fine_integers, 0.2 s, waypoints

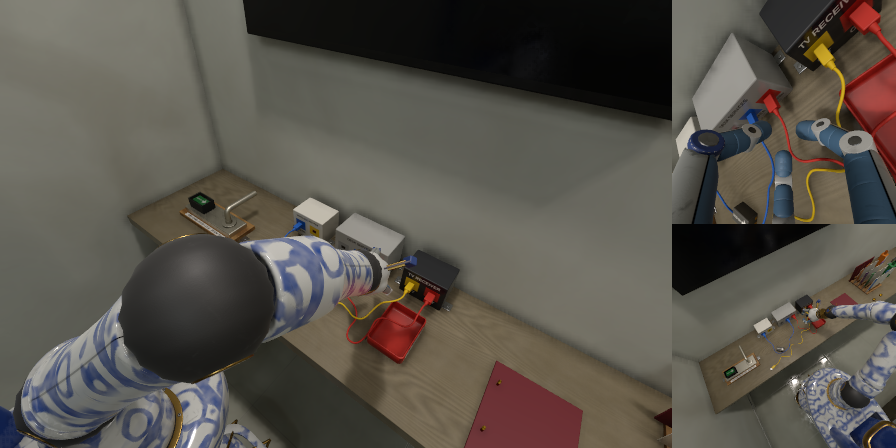R 580 -126 121, 62 22 -75, -71 -26 -66, 28, tips 0 -22 146, 19 11 147, -19 11 146. Base. Camera 127 -352 705, 61 45 -65, 62 -79 2
58049,-12564,12125,-20454,14388,-5533,2798,0,-2229,14631,1890,1090,14654,-1917,1054,14648,0,0,0

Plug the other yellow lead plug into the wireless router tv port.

56668,-8682,12399,-21512,12391,-4664,2798,0,-2251,14604,1877,1091,14659,-1921,1069,14644,-4,-2,-5
